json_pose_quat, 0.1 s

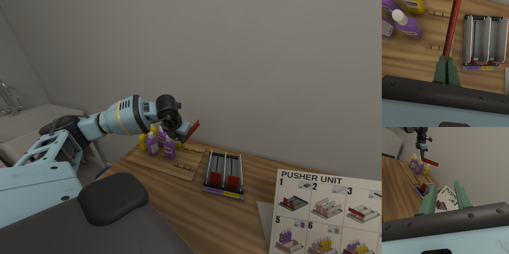R 376 -177 1177, 42 91 1, 65 -30 70, 36. L 477 429 1059, 42 13 -90, 27 -96 -1, 3. Base. Head 41 31. Camera 121 59 1433, 64 56 -52, 66 -75 0
{"right": {"position": [0.376, -0.177, 1.177], "rotation": [0.131, -0.405, -0.575, -0.698], "gripper": 0.036}, "left": {"position": [0.477, 0.429, 1.059], "rotation": [0.035, -0.965, -0.131, -0.223], "gripper": 0.003}, "base": [0.000, 0.000, 0.000], "head": [0.722, 0.546]}

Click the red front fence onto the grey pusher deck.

{"right": {"rotation": [0.131, -0.405, -0.575, -0.699]}, "left": {"position": [0.480, 0.415, 1.048], "rotation": [0.018, -0.973, -0.055, -0.225], "gripper": 0.000}}
